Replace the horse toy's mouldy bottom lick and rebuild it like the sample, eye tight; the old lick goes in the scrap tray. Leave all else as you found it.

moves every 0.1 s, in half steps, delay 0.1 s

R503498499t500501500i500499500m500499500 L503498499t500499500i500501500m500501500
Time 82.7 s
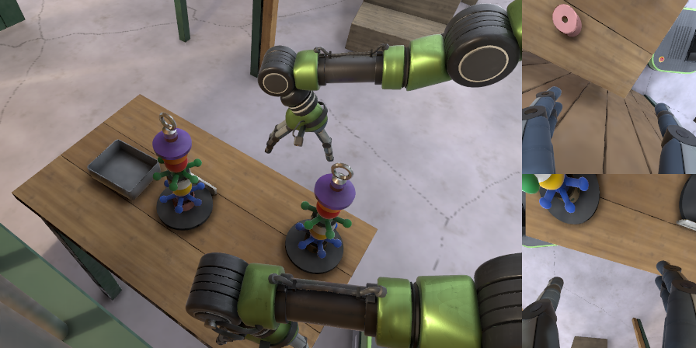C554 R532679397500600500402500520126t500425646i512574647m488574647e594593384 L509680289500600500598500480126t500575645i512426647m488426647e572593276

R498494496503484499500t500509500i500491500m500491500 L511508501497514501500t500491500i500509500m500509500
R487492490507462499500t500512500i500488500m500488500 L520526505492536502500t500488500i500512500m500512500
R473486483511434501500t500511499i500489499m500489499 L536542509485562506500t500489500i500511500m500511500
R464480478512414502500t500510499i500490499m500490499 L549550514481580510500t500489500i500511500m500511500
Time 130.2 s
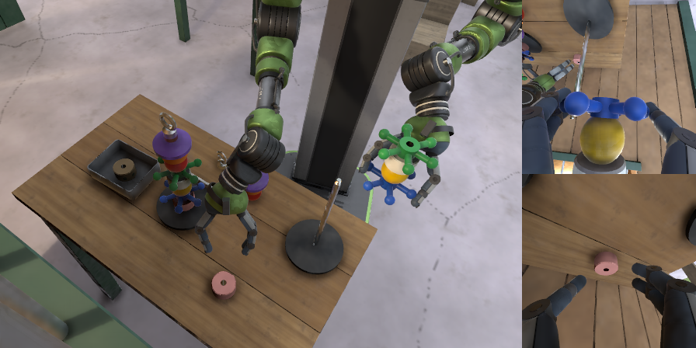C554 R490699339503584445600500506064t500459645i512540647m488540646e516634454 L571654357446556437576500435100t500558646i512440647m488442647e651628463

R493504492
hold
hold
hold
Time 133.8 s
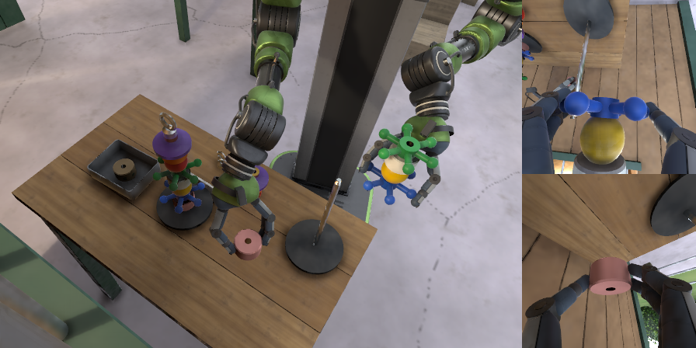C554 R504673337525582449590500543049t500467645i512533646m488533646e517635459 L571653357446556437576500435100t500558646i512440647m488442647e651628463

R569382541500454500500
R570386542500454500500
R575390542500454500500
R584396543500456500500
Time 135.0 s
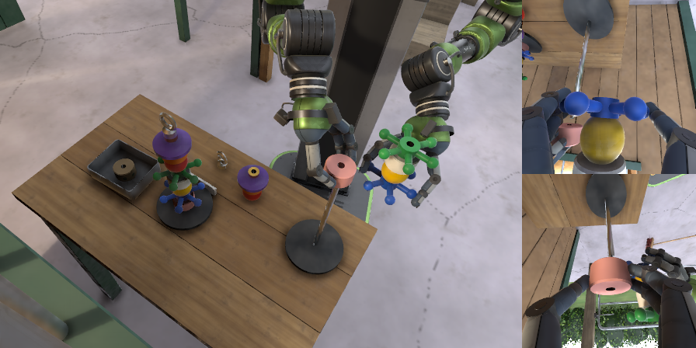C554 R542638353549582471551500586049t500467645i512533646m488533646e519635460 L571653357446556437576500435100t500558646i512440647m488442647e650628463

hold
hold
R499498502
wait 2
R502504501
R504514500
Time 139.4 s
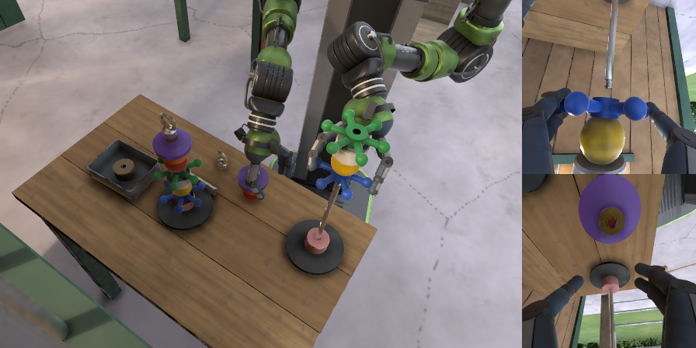C554 R512685382523595480566500575071t500455645i512544647m488544647e522632494 L544641352465556425590500457100t500558646i512440647m488442647e622635437

R405522607523514524500
R406538605522510522500
R408552602520508521500
R414560599520506518500
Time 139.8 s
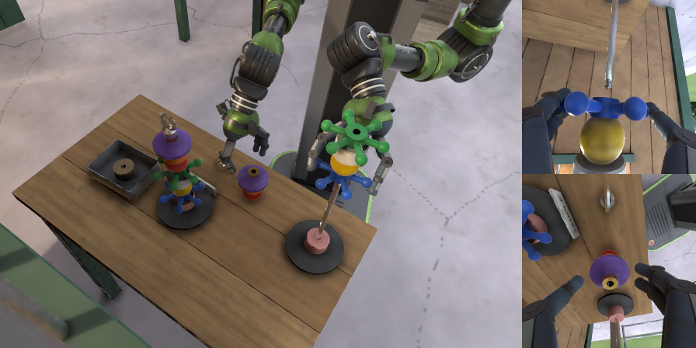C554 R496689400510599490572500570071t500455645i512544647m488544647e528630501 L544641352465556425590500457100t500558646i512440647m488442647e622635437

R429558581516504516500
R446548564514504512500
R467532539
R483518522
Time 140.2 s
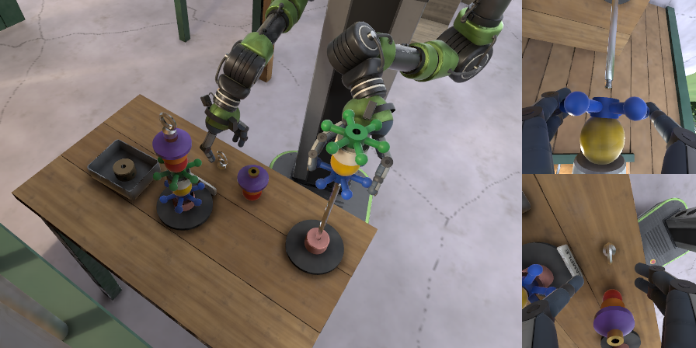C554 R484698412502600499574499568071t500455645i512544647m488544647e534628501 L544641352465556425590500457100t500558646i512440647m488442647e622635437

R494508510501500503500
hold
hold
hold
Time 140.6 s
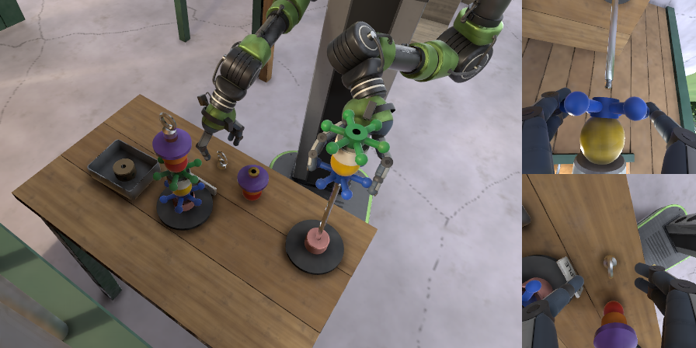C554 R483700414500600500574500568071t500455645i512544647m488544647e535628502 L544641352465556425590500457100t500558646i512440647m488442647e622635437

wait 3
L503498502
hold
hold
L504504500503498499500
L504510500
L504520500
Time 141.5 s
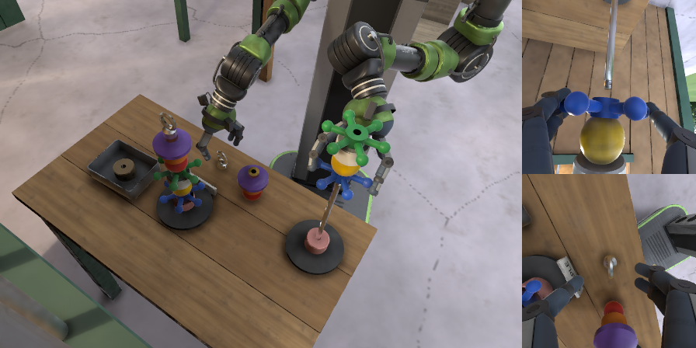C554 R483700414500600500574500568071t500455645i512544647m488544647e535628502 L544642352465557425591500458100t500558646i512440647m488442647e622635437

L503528502503500499500
L503532502
L503536502
L503544502
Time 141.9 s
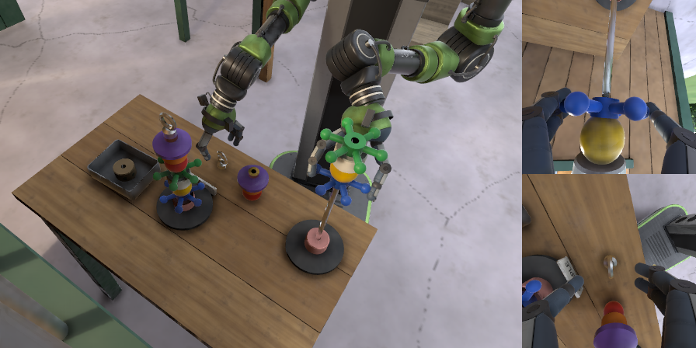C554 R483700414500600500574500568071t500455645i512544647m488544647e535628502 L544647351465558426591500458100t500558646i512440647m488442647e623635437

L502554504
L502570504
L502580501
L502588501
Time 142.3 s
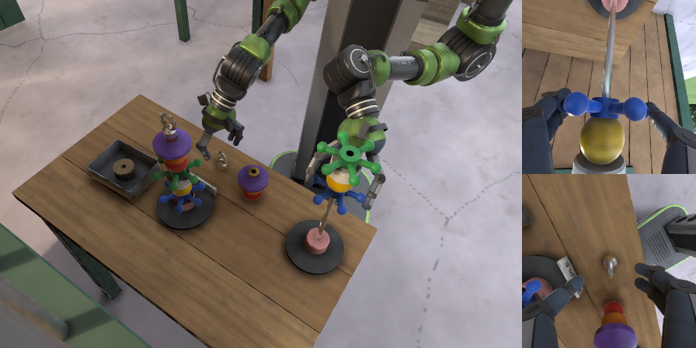C554 R483700414500600500574500568071t500455645i512544647m488544647e535628502 L545657352466558426591500458100t500558646i512439647m488442647e625635438

L502590501
L502598501
L502604501
L501620503
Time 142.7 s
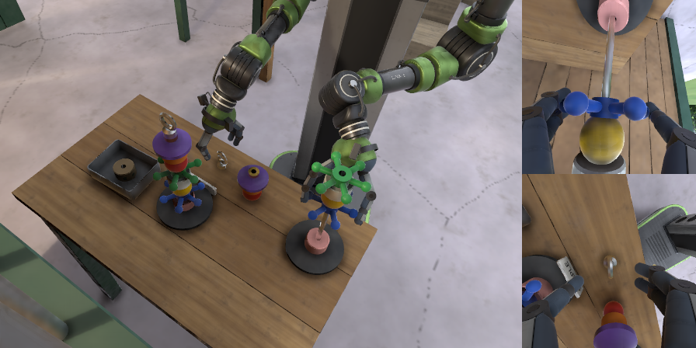C554 R483700414500600500574500568071t500455645i512544647m488544647e535628502 L544673352466558426591500458100t500558646i512439647m488442647e625635438

L501632503
L502638501
L502632501
L502606501
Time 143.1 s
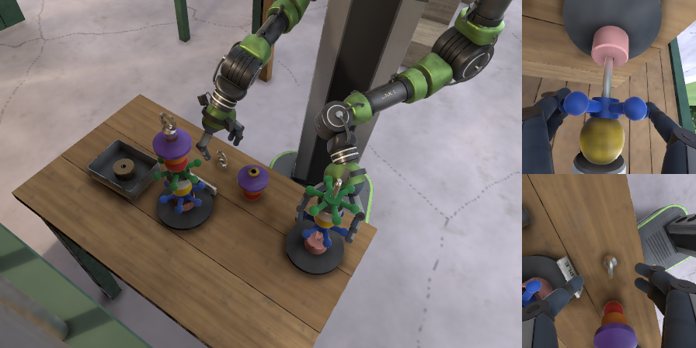C554 R483700414500600500574500568071t500455645i512544647m488544647e535628502 L544694352466558426591500458100t500558646i512439647m488442647e621635437

L502576501500500500500
L502542501
hold
hold
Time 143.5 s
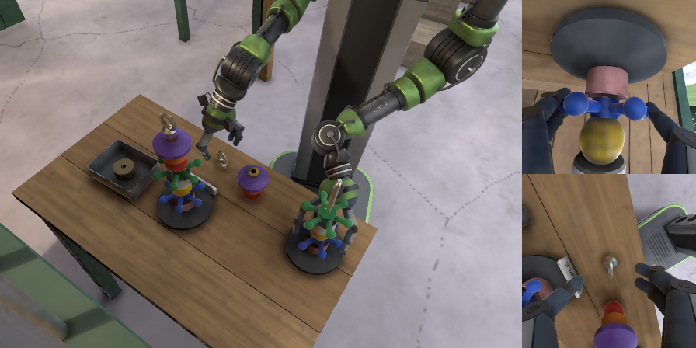C554 R483700414500600500574500568071t500455645i512544647m488544647e535628502 L544704351465557426591500458100t500558646i512439647m488442647e617635435

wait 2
Rt500502500i500499500m500499500 L502500501t500488501i500513502m500508501
R500496500t500506500i500496500m500496500 Lt500501500i500500501m500500501
Rt500504500i500497500m500497500 Lt500501500i500499500m500499500
R502500501t500504500i500497500m500497500 L503496506t500502500i500498500m500498500
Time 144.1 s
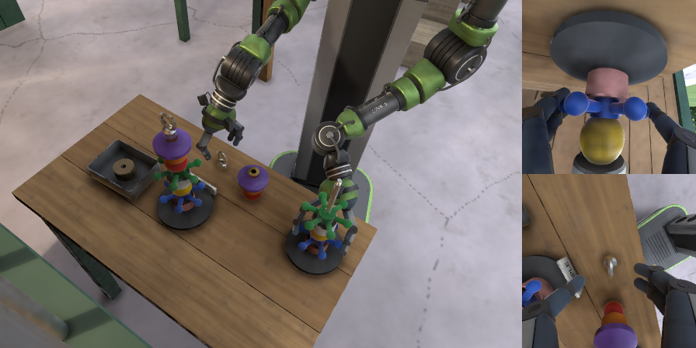C554 R483699414500600500574500568065t500459645i512541647m488541647e535628501 L544704352465558426591500458104t500560645i512437647m488440647e617635435

R502518501t500509499i500493499m500493499 L515480527t500503500i500497500m500497500
R502538501t500502500i500498500m500498500 L525460553t500509500i500493500m500492500
R502558501t500498500 L534444574t500515500i500494501m500487500
R502570504t500495501 L534438586500504500500t500511500i500491500m500490500
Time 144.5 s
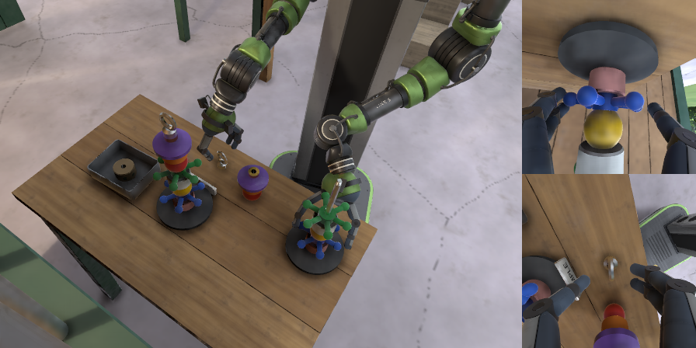C554 R482703414500600500574500568057t500464645i512538646m488538646e535628501 L546701356466558426591500458117t500567645i512431647m488434647e621635437

R502570504 L517450597499512502500i500495500
R502562501 L491468605499524502500i500499500m500499500
R500542500 L461492609497536501500
R500524500 L436512609497542501500i500501500
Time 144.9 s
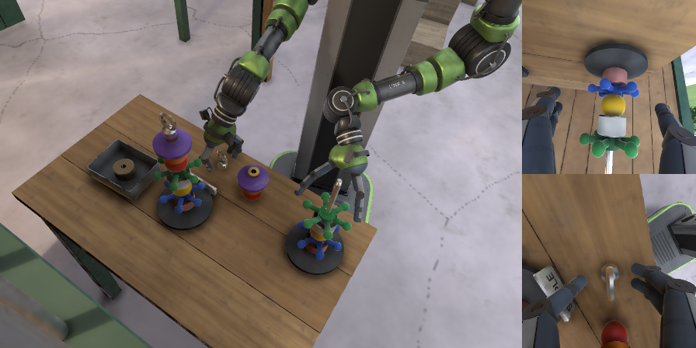C554 R483715414500600500574500568062t500460646i512539647m488538647e533630498 L547693374458557430586500449126t500575645i512426647m488426647e635635441

R500510500 L417528602497546501500
L402538596499544502500
L394542587499542502500
L392544577500536500500
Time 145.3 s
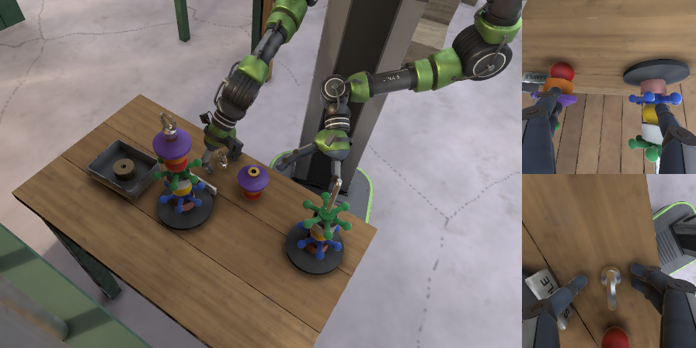C554 R483716414500600500574500568062t500460646i512539647m488538647e533630498 L533699390442556441571500430126t500575645i512426647m488426647e632635438

L404536561502530501500
L424528545502522501500
L452518528
R502500501 L473510515
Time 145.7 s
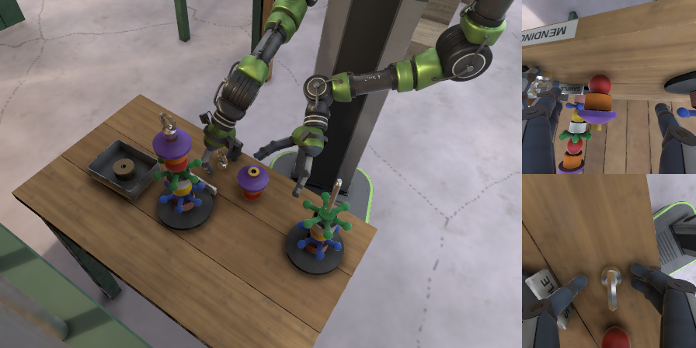C554 R482716414500600500574500568062t500460646i512539647m488538647e533630498 L519704399434556449561500421126t500575645i512426647m488426647e622635438

L489504507500504500500
hold
hold
hold
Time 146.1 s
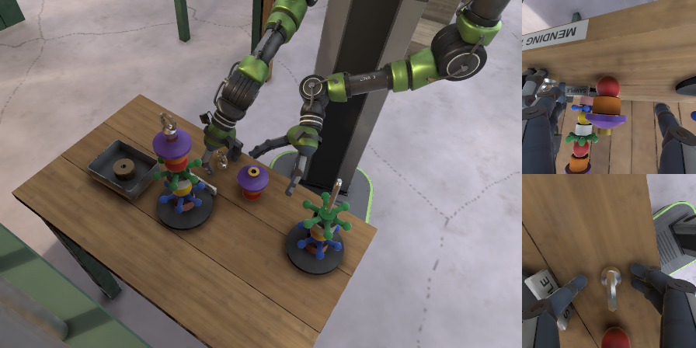C554 R483716414500600500574500568062t500460646i512539647m488538647e533630498 L517705399434556450560500420126t500575645i512426647m488426647e621635438

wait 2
L483516486t500495500i500504500m500504500
L462532469t500487500i500512500m500512500
L446544458t500488500
L442546456t500489499i500510499m500510499
